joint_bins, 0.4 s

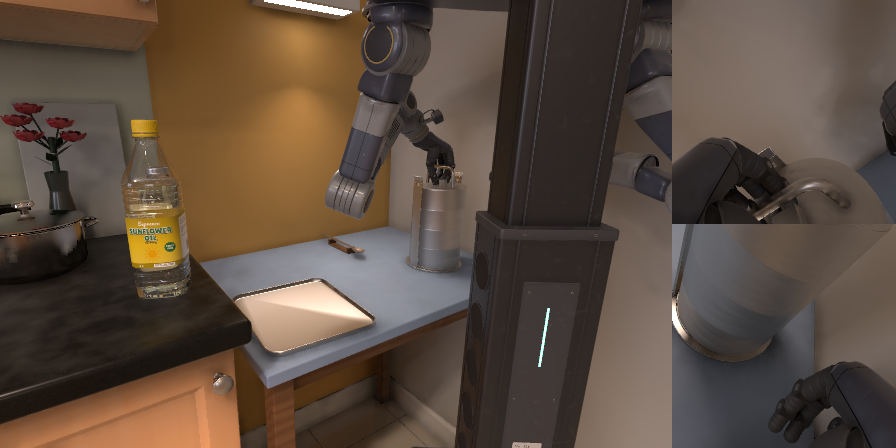R joints -24 -31 -6 125 -10 -68 15, 258 -105 107, -16 -5 -99, 95 26 -17, 25, tips 15 26 124, 23 67 125, 6 67 125, -10 40 66, -21 39 59. L joints 49 20 -67 120 43 -88 -19, 371 43 250, -1 -12 -99, -55 83 -9, 23, tips 15 -27 124, 21 -65 125, 4 -66 125, -12 -61 122, -27 -63 109. Torso joints 697. Base. Camera -692 288 403, 96 4 -26, 4 -100 0

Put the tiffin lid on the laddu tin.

128 128 128 128 128 128 128 67 128 128 128 128 128 128 128 128 128 128 128 128 128 128 128 126 131 130 126 131 128 129 23 128 128 128 128 128 128 128 128 128 128 128 128 128 128 128 128 128 128 128
